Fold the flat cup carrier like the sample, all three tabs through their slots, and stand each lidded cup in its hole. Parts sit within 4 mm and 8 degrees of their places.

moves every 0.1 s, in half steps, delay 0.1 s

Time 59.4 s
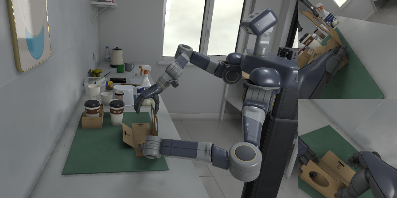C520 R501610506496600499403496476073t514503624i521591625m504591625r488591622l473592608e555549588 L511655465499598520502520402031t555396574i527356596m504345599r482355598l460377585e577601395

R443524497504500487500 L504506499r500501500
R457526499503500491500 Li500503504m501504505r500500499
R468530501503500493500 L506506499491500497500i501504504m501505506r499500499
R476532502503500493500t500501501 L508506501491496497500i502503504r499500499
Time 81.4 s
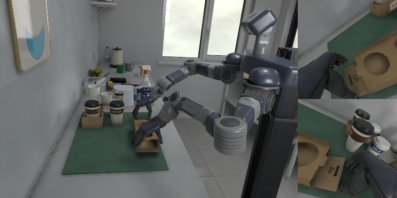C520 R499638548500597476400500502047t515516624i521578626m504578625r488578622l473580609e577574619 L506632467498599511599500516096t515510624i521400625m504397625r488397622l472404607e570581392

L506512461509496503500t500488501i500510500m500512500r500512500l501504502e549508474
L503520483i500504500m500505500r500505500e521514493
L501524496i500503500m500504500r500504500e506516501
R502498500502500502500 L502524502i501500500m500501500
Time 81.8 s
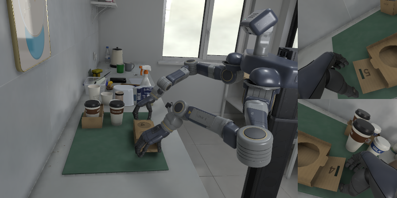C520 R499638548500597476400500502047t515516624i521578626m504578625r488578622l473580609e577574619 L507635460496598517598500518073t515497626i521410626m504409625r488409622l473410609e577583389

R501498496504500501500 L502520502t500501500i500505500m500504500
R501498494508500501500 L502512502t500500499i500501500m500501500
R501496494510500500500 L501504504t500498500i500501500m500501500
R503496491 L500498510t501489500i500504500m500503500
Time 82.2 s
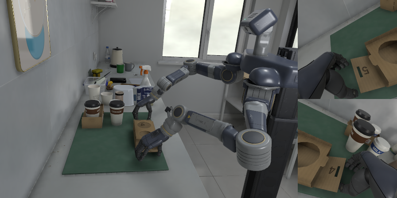C520 R499638547499598480400499502047t515516624i521578626m504578625r488578622l473580609e574572617 L507639460497599517598500518070t515497625i521413626m504412625r488411622l473410609e578586389

R503494491504500499500 L501494516t500499500i500500499m500501500
R502488489 L501484518t500501500i500498500m500499500
R504482487t501500500 L501474518
R506480485 L501472520t502503499
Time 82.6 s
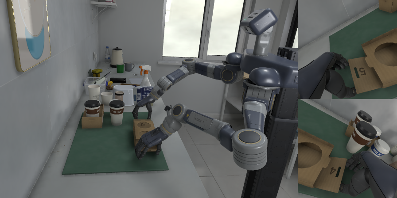C520 R499637545499599483400500502047t514516624i521578626m504578625r488578622l473580609e573571616 L506637463497599517598500518066t513494625i521412625m504412625r488411622l473410609e574586391

R503480483 L501474520e477484508
R503482481e486488490 L501480520
R505484479t502499500e486490490 L501484520t502501500
R504488475e486490486 L500486524
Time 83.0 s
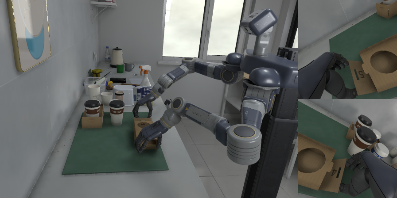C520 R500633542500599483400500502047t514516624i521578626m504578625r488578622l473580609e571569615 L506633466497599517598500518069t514496624i521411626m504412625r488411622l473410609e571583392

R504490473 L498490529t502500501
R504494473 L498494529
R504496475 L500496526
R503498479 L501496522t502499500
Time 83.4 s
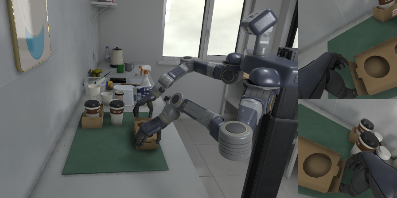C520 R500631536500599483400500502047t515516624i521578626m504578625r488578622l473580609e568568612 L506631472497599517598500518069t515496624i521411626m504412625r488411622l473410609e565583396

R503498481 L501498518
R504500485 L500500514
R503500491 L500500510
R503500495
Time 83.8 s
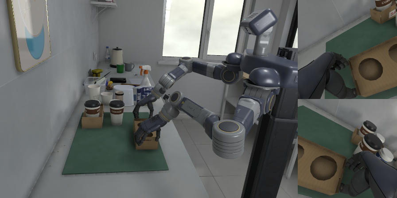C520 R500631532499599483400500502048t515515624i521578626m504578625r488578622l473580609e566568609 L505631476497599517598500518069t515495624i521411626m504412625r488411622l473410609e562583398

Lt501499500
Rt502500500
L502500502
Rt502496501i500504500m500504500r500504500l500505500 L504500499
R501498508500498500500t502485500i500513500m500513500r500513500l500509500 L506498489500498500500t501498500
R499496516t503474499i500520500m500520500r500520500l500514497 L508496476e518492483
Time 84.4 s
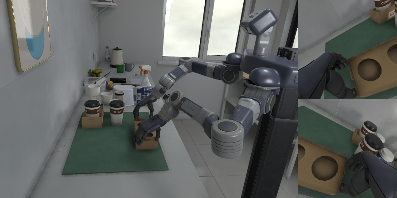C520 R500631532500599483400500502048t514515624i521579626m504579625r488579622l473582609e565568609 L505631477497599517598500518069t515495624i521411626m504412625r488411622l473410609e562583399

R499488520t501474497i500517500m500520500r500517499l500514495 L508492472500498500500
R499478520500500502500t499487499r500512499l500512495 L508486476t500501500
R498462514503496504500t498498500i500506499r500507500e507472505 L515474481498502500500t499501500
R495448509505494505500 L524464488496504503500
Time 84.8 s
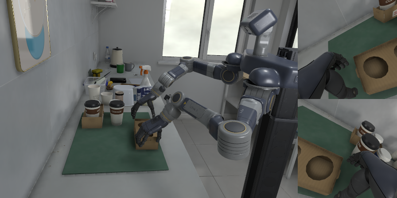C520 R500628536499599483400499500096t516487623i521600626m504602625r487602621l473600605e568565612 L507629471497599517598500519067t516494624i521411626m504412625r488411622l473410609e567581394

R488438504507492507500r500501500 L533458491493508505500
R485438504509492507500 L539454492491512506500
R476446512509500505500 L538460486489516506500e523466482
R463460524507508503500 L534470474489520506500
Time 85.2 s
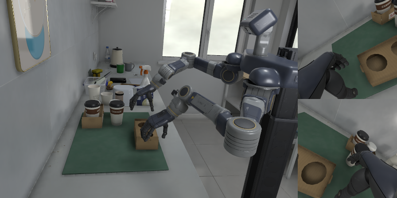C520 R496615537495599489400495495096t515490624i521603625m504603625r487604622l472602603e568558611 L514619469494599512599505512068t515494624i521411626m504412625r488411622l473410609e571575391

R448470541507520503500e489478483 L531476453489526508500
R436474555507530503500e487480480 L530480433487532510500
R433478561504534501500e484488478 L528484431489532510500
R433486563504534501500e480498475 L521488442493528509500
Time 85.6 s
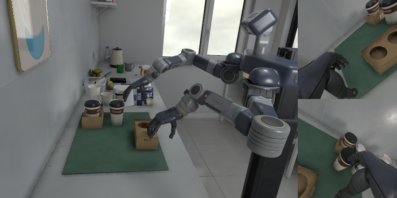C520 R484609547493600494401493512096t515490624i521603625m504603625r487604622l472602603e565554607 L520615457489599504599511491068t515494624i521411626m504412625r488411622l473410609e593572382

R433500563504532501500e475502470 L511492466495516505500
R433512561506530501500 L504498489
R433520561506528501500
R436526557506528501500
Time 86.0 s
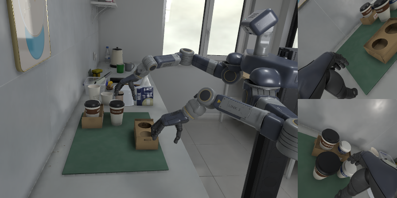C520 R471609559492600499406493532096t515490624i521603625m504603625r487604622l472603603e561555602 L522613450486599503597514480068t515494624i521411626m504412625r488411622l473410609e602572380

R447524549504526501500
R460520539504520501500
R477514524504512501500
R491506509
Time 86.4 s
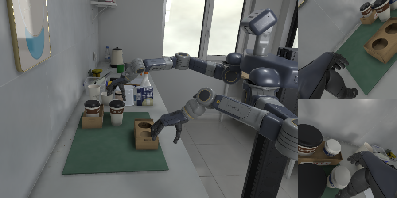C520 R458614570493600504413492549096t515490624i521603625m504603625r487604622l472603603e555560593 L522614451487599503597514481068t515494624i521411626m504412625r488411622l473410609e602572380

R499502504
hold
hold
hold
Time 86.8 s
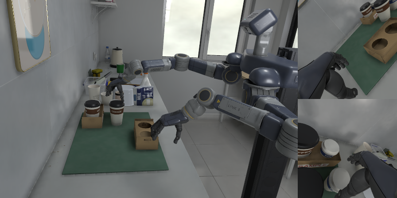C520 R457615571492600505414491550096t515490624i521603625m504603625r487604622l472603603e555561592 L522614451487599503597514481068t515494624i521411626m504412625r488411622l473410609e602572380

hold
hold
R504498501 L503498504
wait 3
R506504499500502500500t500504501i500497501r500495500l500497502
R508514497500504500500t500510502i500494501m500498500e497502494
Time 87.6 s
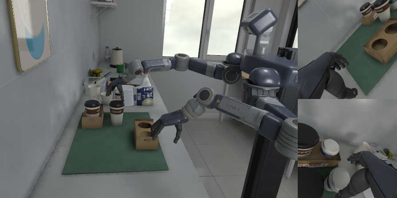C520 R457615571492600505414491550096t515490624i521603625m504603625r487604622l472603603e555561592 L522614451487599503597514481068t515494624i521411626m504412625r488411622l473410609e601572380

R506528497t500503501i500498501m500499500e497508494
R504536497t500509502i500496501m500497500e497514494
R504538499t500498499i500499499m500497500
R502534500t500503500i500498500m500498500
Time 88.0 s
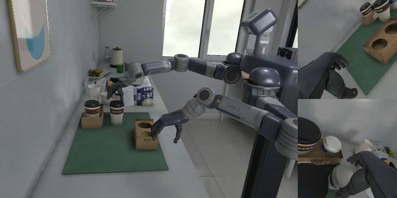C520 R458621571492600505415491552089t515497626i521600626m504601625r487599622l472600605e554563592 L522614451487599503597514481068t515494624i521411626m504412625r488411622l473410609e601572380

R502520502t500509501i500499500m500498500
Rt500518502i500495501m500496501r500497500l500497501
hold
Ri500496500m500497500r500497500l500498501
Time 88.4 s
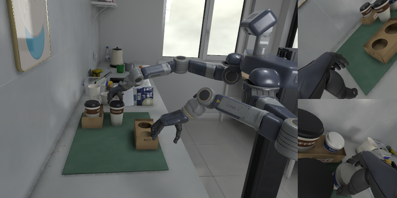C520 R458625571492600505415491552075t515505627i521593628m504598625r487598622l472598605e554565591 L522614451487599503597514481068t515494624i521411626m504412625r488411622l473410609e601572380

Rt501508500i500495500
R502502502i500494500
R502504502i500495500r500499500l500499501
Rt501510500i500496499
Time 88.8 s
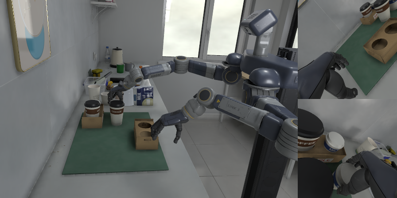C520 R458625571492600505415491552073t515505626i521592628m504595626r488595621l472597606e554565591 L522614451487599503597514481068t515494624i521411626m504412625r488411622l473410609e601572380

Rm500499500r500499500
Rr500499500l500499500
R500500502i499494500m500498500r500497500
Rt501507499i499493500m500497500r500497500l500499500
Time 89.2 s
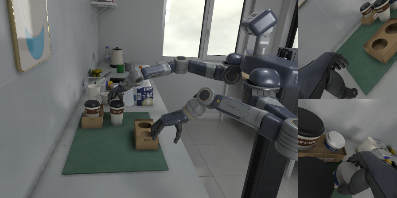C520 R458626571493600505415491552069t515509626i521592627m504594626r488594621l473593608e554566591 L522614451487599503597514481068t515494624i521411626m504412625r488411622l473410609e601572380

Rt501507499i500492500r500497500
Rt501508499i500491500m500497500r500498500
Rt501510499i500490500m500495500r500496500l499500500
Rt501512499i500490500r500496500
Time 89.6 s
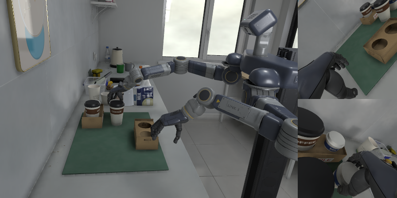C520 R458626571493600505415491552067t515509625i521591626m504592626r488591621l473589609e554566591 L522614451487599503597514481068t515494624i521411626m504412625r488411622l473410609e601572380

Rt501513499i500489500m500495500r500496500l499499500
Rt501514499i499489500r500496500l499500499
Rm500495499l499500499
hold
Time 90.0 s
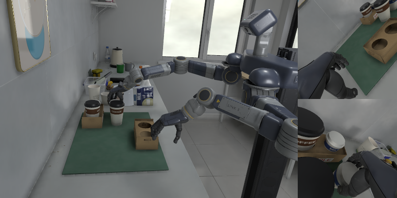C520 R458626571492600505415491552066t516509625i521589626m504590626r488586621l473584611e554566591 L522614451487599503597514481068t515494624i521411626m504412625r488411622l473410609e601572380

R504494499
R506478501
R509460503
R514442502500498500500t499515499m500497500r500498500l499504498
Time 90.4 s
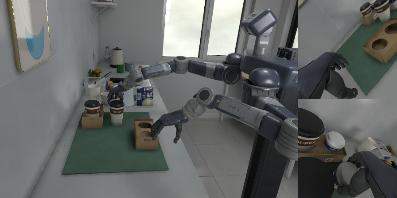C520 R458624571492600505415491552065t516509625i521589626m504589625r488586621l473583611e555564592 L522614451487599503597514481068t515494624i521411626m504412625r488411622l473410609e601572380

R522432501498496500500
R536440496500494500500e518464525
R550456486500492500500e523460529
R578466467500490500500
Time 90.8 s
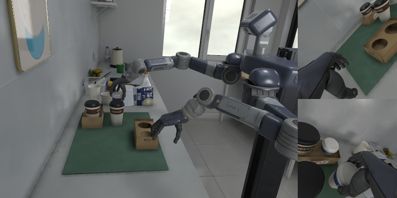C520 R462612570492600505414491549065t515509625i521589626m504589625r487586621l473583611e558558596 L522614451487599503597514481068t515494624i521411626m504412625r488411622l473410609e601572380

R601468450500486500500
R611472432500482500500e533466531
R605478421500480498500e520470513
R584488414500480498500e504482497
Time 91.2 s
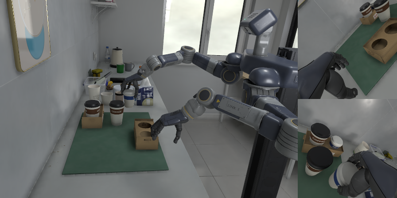C520 R482606560491599504409490540065t515509625i521589626m504589625r487586621l473583611e565550605 L522614451487599503597514481068t515494624i521411626m504412625r488411622l473410609e601572380

R557494410500478498500e489492483
R540498396500470498500e474498464
R532500382500466498500e467504455
R530502370500462500500e461508443
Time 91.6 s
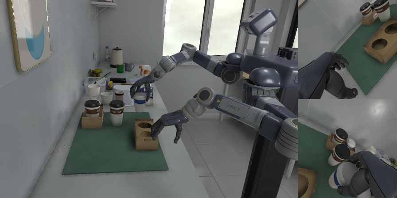C520 R495604540491600503403491523065t515509625i521589626m504589625r487586621l473583611e564547602 L522614451487599503597514481068t515494624i521411626m504412625r488411622l473410609e601572380

R527504366498460500500e462510437
R524504373498462500500e463514435
R522506383500464500500e467514434
R519506402500472500500e474512439
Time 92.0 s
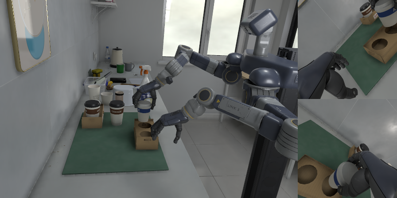C520 R501606511491600500401491495065t515509625i521589626m504589625r487586621l473583611e555549588 L522614451487599503597514481068t515494624i521411626m504412625r488411622l473410609e601572380

R516506423498480500500e482510450
R512506449498490500500
R508508472500496500500
R506508485
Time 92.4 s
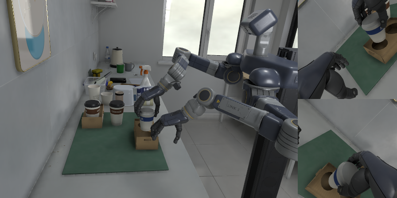C520 R504608493491600499403491479065t515509625i521589626m504589625r487586621l473584611e551551577 L522614451487599503597514481068t515494624i521411626m504412625r488411622l473410609e601572380

R503506491
R504502497498500500500
hold
hold
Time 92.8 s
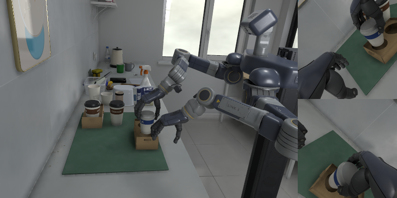C520 R504609490491600499403491478065t515509625i521589626m504589625r487586621l473584611e550552575 L522614451487599503597514481068t515494624i521411626m504412625r488411622l473410609e601572380

R502498502
hold
R502502502502500500500
R504506501
R504510501502500500500
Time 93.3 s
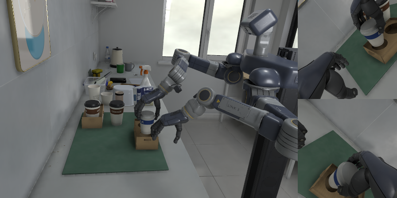C520 R504610490492600499403492478065t515509625i521589626m504589625r487586621l473584611e550553575 L522614451487599503597514481068t515494624i521411626m504412625r488411622l473410609e601572380

R503516504502500498500
R503526504
R502536502
R502542502e495520495
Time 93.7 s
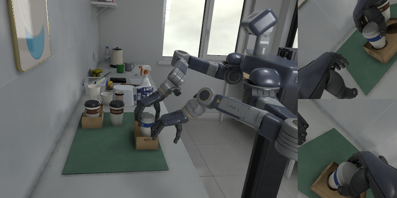C520 R504614491493600500403493478065t515509625i521589626m504589625r487586621l473584611e550555574 L522614451487599503597514481068t515494624i521411626m504412625r488411622l473410609e601572380

R502540502e497514494
R504532501
R502522502
R502514502
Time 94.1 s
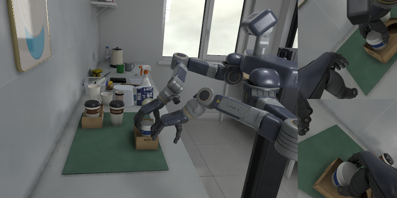C520 R504624491493600500403493478065t515509625i521589626m504589625r487586621l473584611e549559573 L522614451487599503597514481068t515494624i521411626m504412625r488411622l473410609e601572380

R502510502
hold
hold
R502500502t500511499i500492500l500502499
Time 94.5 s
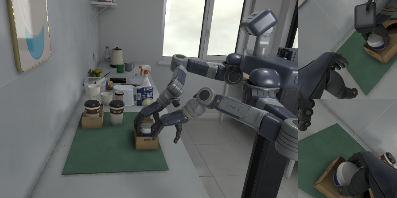C520 R504626491493600500403493478065t515509625i521589626m504589625r487586621l473585611e549560573 L522614451487599503597514481068t515494624i521411626m504412625r488411622l473410609e601572380

R502502502t500504500i500497500m500499500r500499500l500501500
Rt500499500i500501500m500501500r500501500
Rt500498500i500503500m500503500r500503500l499503499
Rt500497500i500504500m500504500r500504500l500504499
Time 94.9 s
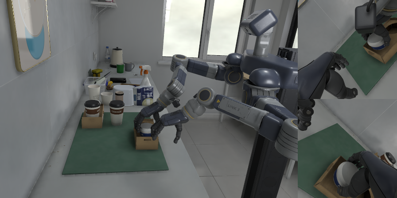C520 R504626491493600500403493478068t515507625i521590626m504590625r487586621l473585610e549561573 L522614451487599503597514481068t515494624i521411626m504412625r488411622l473410609e601572380

R502496502t500497500i500504500m500505500r500505500l500505499
R502482502t500485499i500512499m500511500r500515500l500511496
R502464502i500510499m500510500l499514494
R502452502
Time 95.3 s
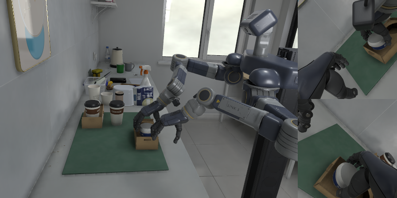C520 R504622491493600500403493478093t515494624i521602625m504601626r487601622l473593608e549559573 L522614451487599503597514481068t515494624i521411626m504412625r488411622l473410609e601572380

R503448504t500497500i500501500r500503500l499507497e504470501
R497456509500504500500l499505497
R491472518500508500500
R477482534500516500500l500503498
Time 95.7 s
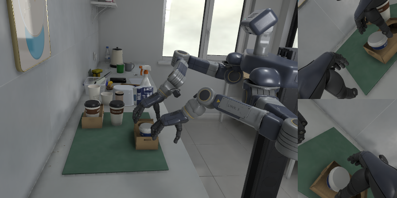C520 R503614492493600500402493481096t515490624i521603625m504603625r487604622l472599605e550554574 L522614451487599503597514481068t515494624i521411626m504412625r488411622l473410609e601572380

R460484553500526502500
R447486573500534502500e507490519
R436486585498540502500e507490517
R430486596498546502500e504498515
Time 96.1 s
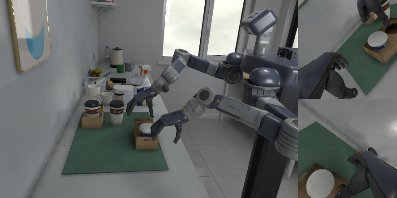C520 R494611504492600502400492501096t515491624i521603625m504603625r487604622l473599605e551553577 L522614451487599503597514481068t515494624i521411626m504412625r488411622l473410609e601572380

R426488599498548500500e501504508
R425490601500548500500e498506498
R426492599500548502500e497508492
R431492590500544502500e493508481
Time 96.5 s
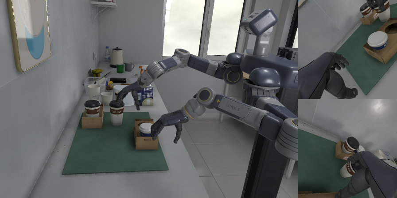C520 R477609526493600503407492536096t515491624i521603625m504603625r487604622l473599605e551553579 L522614451487599503597514481068t515494624i521411626m504412625r488411622l473410609e601572380

R440492580500540502500
R453494564500532502500
R467496550500522502500
R482496529500512502500
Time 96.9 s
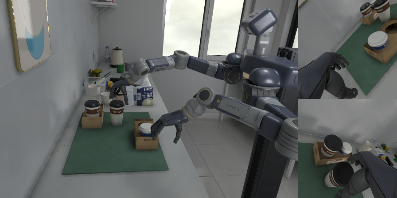C520 R465608541494600505421492560096t515491624i521603625m504603625r487604622l473599605e550555575 L522614451487599503597514481068t515494624i521411626m504412625r488411622l473410609e601572380

R494498513500506502500
hold
hold
R502498500
hold
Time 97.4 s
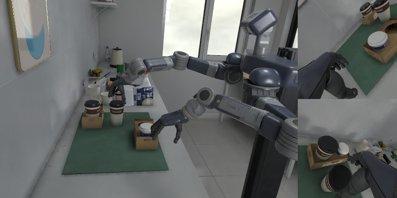C520 R463608544493600505423491564096t515491624i521603625m504603625r487604622l473599605e549556574 L522614451487599503597514481068t515494624i521411626m504412625r488411622l473410609e601572380

R502500502i500499500
R502506502
R503514504
R503526504
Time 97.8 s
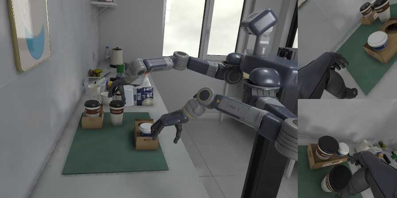C520 R463609544493600506423491564096t515491624i521602625m504603625r487604622l473599605e549557574 L522614451487599503597514481068t515494624i521411626m504412625r488411622l473410609e601572380

R503536504
R502538502r500499500
R502534502e495514493
R502520502
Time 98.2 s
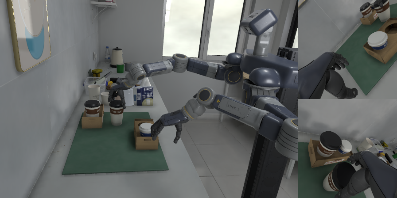C520 R463616544493600506423491564096t515491624i521602625m504603625r487603622l473599605e549561574 L522614451487599503597514481068t515494624i521411626m504412625r488411622l473410609e601572380

R504506501
hold
hold
hold
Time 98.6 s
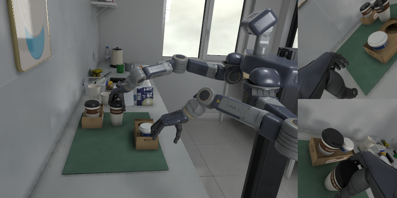C520 R463618544493600506423491564096t515491624i521602625m504603625r487603622l473599605e549561574 L522614451487599503597514481068t515494624i521411626m504412625r488411622l473410609e601572380

hold
R502500502t500506501i500494501m500495500r500495500l499494503
R502502502
Rt500505500i500495500m500495500r500495500l500495502
Rt500503500i500502500m500495500r500495500l500495502
Rt500503500m500495500r500495500
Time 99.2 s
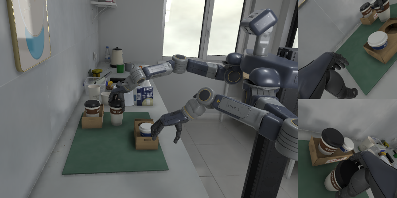C520 R463619544493600506423491564085t515497625i521597626m504598625r487597622l472592608e549561574 L522614451487599503597514481068t515494624i521411626m504412625r488411622l473410609e601572380

Rt500504500i500502500m500495500r500495500l500493501
Ri500501500m500495500r500495500l500496500
Rt500503500m500501500r500495500l500497500
Rt500503500m500501500r500495500l500496500
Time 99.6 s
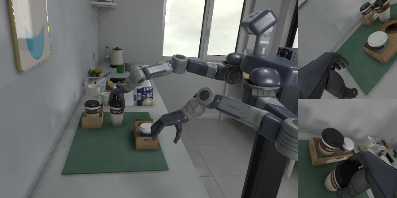C520 R463619544493600506423491564081t515501625i521600626m504593625r487590622l472585609e549561574 L522614451487599503597514481068t515494624i521411626m504412625r488411622l473410609e601572380

Ri500498500m500499500r500502500l500508499
Rt500509501i500494501m500496500
Rt500516501i500491502m500494500
Rt500516500r500499500
Ri500493501m500493500r500498500
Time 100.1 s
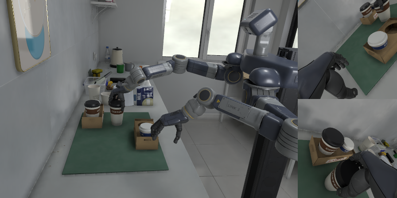C520 R463619544493600506423491564076t515505625i521598626m504593625r487591622l473591608e549561574 L522614451487599503597514481068t515494624i521411626m504412625r488411622l473410609e601572380

hold
R502496502r500498500
R504482501
R506462499500498500500
R510442496500496500500
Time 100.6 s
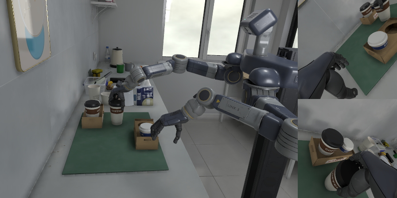C520 R463616544493600506423491563075t515505625i521597626m504593626r487590622l473591608e549559574 L522614451487599503597514481068t515494624i521411626m504412625r488411622l473410609e601572380

R517428493500492502500
R532430483500482502500e514456524
R548440470500470500500
R573452452500454498500
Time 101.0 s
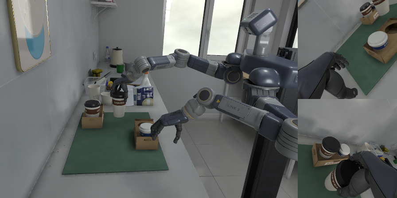C520 R467603541492600505417491555075t515505625i521597626m504593626r487590622l473591608e551553578 L522614451487599503597514481068t515494624i521411626m504412625r488411622l473410609e601572380

R596462438500440498500e532470564
R599478436500434500500e532480560
R594494439500434500500e527496553
R586506444500436500500e519510542
